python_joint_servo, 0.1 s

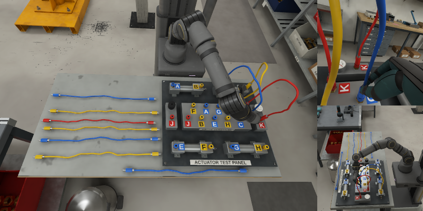R joints 2 40 26 69 31 61 -41, 514 266 920, -41 29 -87, 57 82 0, 0, tips 13 32 104, 14 47 106, 6 37 55. Torso joints 429. Base. Camera 754 -136 1482, -44 5 -89, 0 100 5
arm.servo_j([0.041, 0.703, 0.458, 1.210, 0.544, 1.071, -0.717])
arm.gripper.move(0.000)
arm.move_thumb(0.013, 0.032, 0.104)
arm.move_index(0.014, 0.047, 0.106)
arm.move_middle(0.006, 0.037, 0.055)
torso.move(0.429)
base.move(0.000, 0.000, 0.000)

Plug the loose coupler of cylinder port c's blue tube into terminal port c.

arm.servo_j([0.040, 0.714, 0.458, 1.231, 0.543, 1.049, -0.731])
arm.move_thumb(0.016, 0.056, 0.093)
arm.move_index(0.018, 0.024, 0.094)
arm.move_middle(0.006, 0.037, 0.054)
